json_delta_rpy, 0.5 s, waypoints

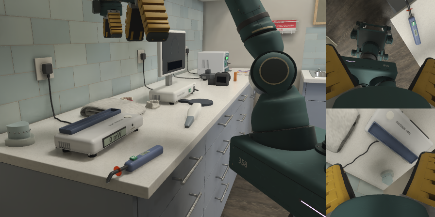R 435 -486 317, 0 0 -100, -3 100 0, 80. L 463 -41 305, 0 0 -100, 0 -100 0, 87. Camera 603 415 308, -34 -91 -25, -94 35 -1

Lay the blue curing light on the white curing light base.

{"right": {"position": {"x": -1.4, "y": 98.0, "z": -74.6}, "rotation": {"roll": -0.2, "pitch": 0.0, "yaw": 10.6}, "grip": 0.81}, "left": {"position": {"x": 0.0, "y": 0.5, "z": 0.2}}}
